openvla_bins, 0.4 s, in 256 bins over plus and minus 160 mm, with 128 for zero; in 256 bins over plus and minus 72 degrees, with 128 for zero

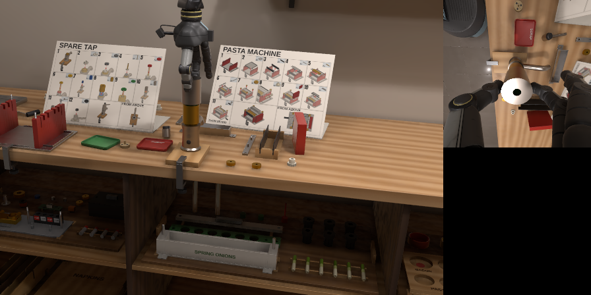R -89 -197 1553, -2 93 38, 21 -36 91, 50, tips 0 -39 175, 30 95 176, 0 35 178, -30 101 174. Camera 600, 3 -93 -35

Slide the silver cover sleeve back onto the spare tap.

127 147 134 128 128 128 59 128 128 128 128 128 128 128 128 128 128 128 128
